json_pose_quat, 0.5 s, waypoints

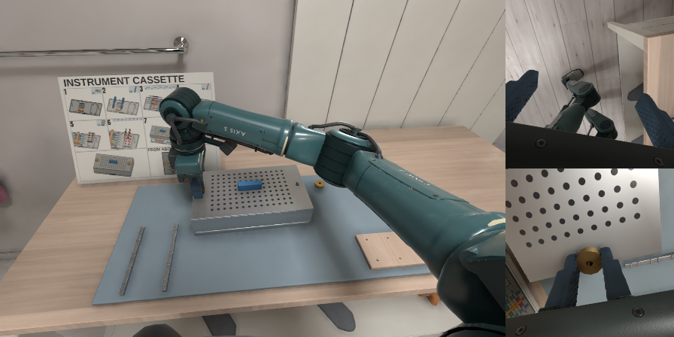R 528 -48 906, 0 0 -100, -96 28 0, 25. L 287 423 982, 1 1 -100, 79 -62 0, 110. Base. Camera 108 -30 1309, 71 -27 -65, -35 -94 0
{"right": {"position": [0.528, -0.048, 0.906], "rotation": [0.000, -0.601, 0.800, 0.000], "gripper": 0.025}, "left": {"position": [0.287, 0.423, 0.982], "rotation": [0.003, -0.900, -0.437, -0.004], "gripper": 0.110}, "base": [0.000, 0.000, 0.000]}

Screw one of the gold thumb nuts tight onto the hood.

{"right": {"position": [0.528, -0.049, 0.905], "rotation": [0.000, -0.592, 0.806, 0.000], "gripper": 0.040}}
